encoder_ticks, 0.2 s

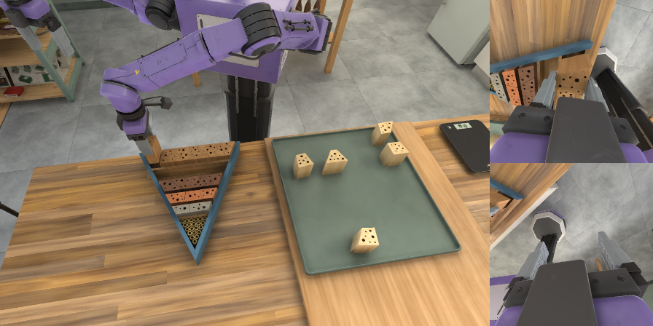R joints 162 77 51 105 2 -159 97, 388 -413 352, 0 0 -100, 0 -100 0, 94. L joints 121 -18 54 63 -16 -84 21, 481 -139 151, 0 0 -100, -90 -44 0, 52. Torso joints 838. Base. Camera 875 287 787, -53 -17 -83, -30 95 0
3889,2928,2627,3239,2069,236,3154,94,3429,1846,2667,2762,1871,1092,2292,52,838,0,0,2048

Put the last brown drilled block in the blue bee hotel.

3892,2928,2625,3238,2072,233,3156,94,3412,1848,2671,2764,1846,1101,2298,42,837,0,0,2048
